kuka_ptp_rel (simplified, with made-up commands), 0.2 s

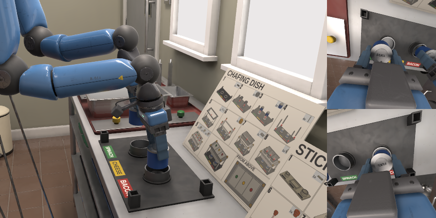R joints 11 -2 102 2 -88 -12, 459 -284 91, 20 0 -98, 1 -100 0, 57. L joints -43 16 87 -8 -96 43, 456 -93 142, 20 1 -98, 2 -100 -1, 58. Torso joints 816. Base. Camera 174 -1070 490, 33 89 -32, 94 -34 4

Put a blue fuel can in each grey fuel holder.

R: PTP_REL {A1 -0.05, A2 -0.04, A3 0.07, A4 -0.02, A5 -0.01, A6 0.04}
R: GRIP(47.7)
L: PTP_REL {A1 -1.81, A2 2.24, A3 -7.04, A4 -0.22, A5 4.52, A6 2.44}
L: GRIP(47.7)
